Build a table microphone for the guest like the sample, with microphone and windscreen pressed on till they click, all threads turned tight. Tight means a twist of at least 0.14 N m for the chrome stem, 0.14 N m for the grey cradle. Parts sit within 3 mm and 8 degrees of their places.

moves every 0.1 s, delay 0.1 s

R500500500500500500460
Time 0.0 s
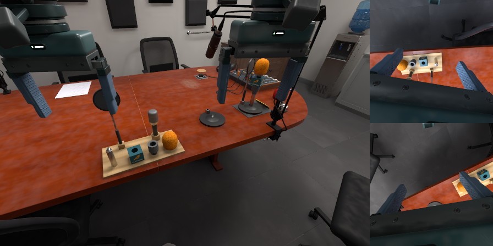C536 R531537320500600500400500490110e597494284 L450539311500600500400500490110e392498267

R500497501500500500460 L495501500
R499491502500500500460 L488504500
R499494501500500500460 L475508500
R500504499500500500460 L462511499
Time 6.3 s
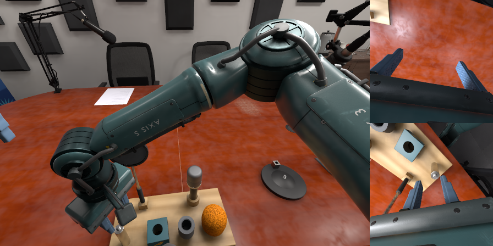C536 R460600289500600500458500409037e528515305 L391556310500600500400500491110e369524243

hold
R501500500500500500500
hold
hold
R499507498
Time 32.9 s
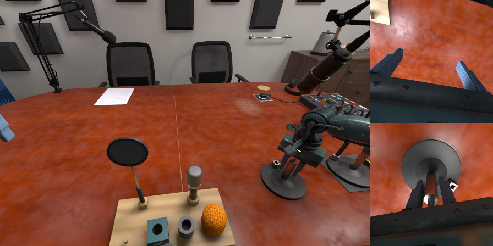C536 R590617339500600500423500564031e625543275 L391556310500600500400500491110e369524243

R500501500500443500500
R500499500500443500500
R500500500500446500500e500497501 Le500501500
R500500500500466500500
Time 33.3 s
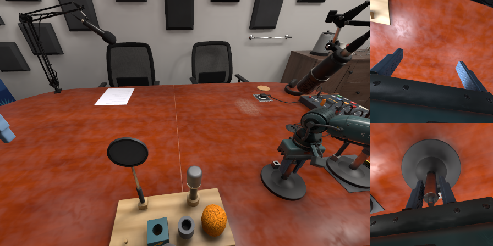C536 R590617339500600500401500486031e625543275 L391556310500600500400500490110e368524243

R500499501500487500500
R500500500
R500500500500500500469
hold
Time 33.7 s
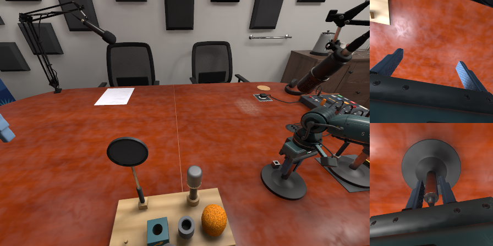C536 R590617339500600499406500466031e625542275 L391556310500600500400500490110e368524243

R500500500
hold
R500500500500504500500
R500500500500523500500
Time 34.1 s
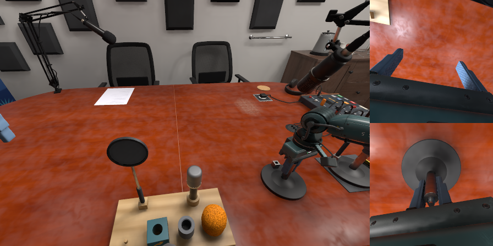C536 R590617339500600500406500467021e625542275 L391556310500600500400500491110e369524243

R500500500500544500500
R500500500500555500500
R500500500500558500500
R500500500500557500500
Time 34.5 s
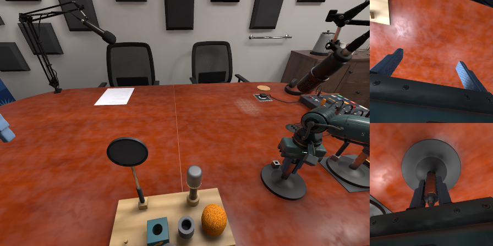C536 R590617339500600500404500528021e625542275 L391556310500600500400500491110e368524243

R500500500500557500500e500497501 Le500501500
R499500500499557500500
R499500500499557500500
R499500500499557500500
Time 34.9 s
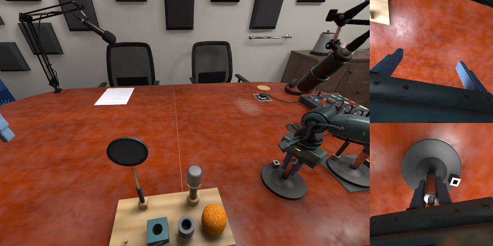C536 R590617339500600500457500590021e625542275 L391555310500600500400500490110e368524243

R499500500499557500500
R499500500499557500500
R499500501499557500500e500499502
R499500501499557500500
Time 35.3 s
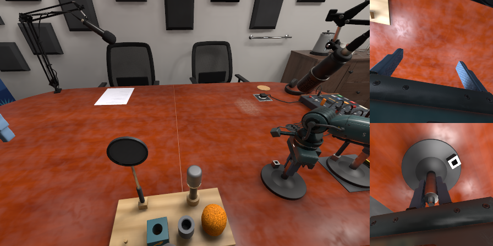C536 R590617339500600500537500593021e625543275 L391555310500600500400500490110e368524243

R499500501499557500500
R499500501499557500500
R499500501499557500500e499498503
R499500501499558500500
